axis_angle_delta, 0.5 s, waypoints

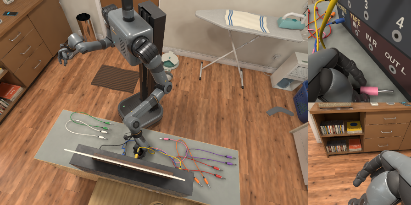R 484 -254 169, 46 30 -83, 32 -93 -16, 11, tips 17 27 124, 25 65 125, 6 44 75, -13 40 67. L 350 576 18, 49 18 -85, 53 -84 13, 5, tips 17 -31 123, 25 -62 124, 6 -44 73, -13 -40 66. Base. Camera 456 823 1076, -32 -41 -85, -83 56 5

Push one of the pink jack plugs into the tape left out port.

right position: 0.0 0.0 0.0; gripper: 1.1; thumb: 0.0 0.0 0.0; index: 0.0 0.0 0.0; middle: 0.0 0.0 -0.1; ring: 0.0 0.0 0.0
left position: 0.5 0.1 -0.9; gripper: 0.0; thumb: 0.0 -0.6 -0.1; index: 0.0 0.5 -0.1; middle: 0.0 0.0 0.0; ring: 0.0 0.0 -0.1
base: 0.0 0.0 0.0
